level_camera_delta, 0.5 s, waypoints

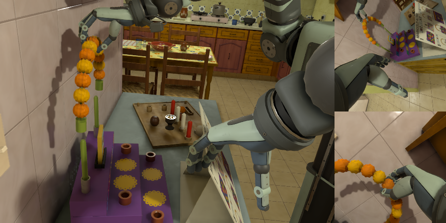R -165 152 682, -50 86 -5, -86 -50 -11, 23, tips 13 21 104, 18 56 105, 3 57 105, -11 54 102. L 103 237 313, 0 100 0, 65 0 -76, 81, tips 13 10 103, 18 -89 104, 3 -89 105, -11 -90 102. Base. Camera 614, 3 41 91, 100 -8 0

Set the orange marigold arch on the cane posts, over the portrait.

R492512499502495497486t500520494i499489497m501494498r500497500 L500500500500499501500 B500500500
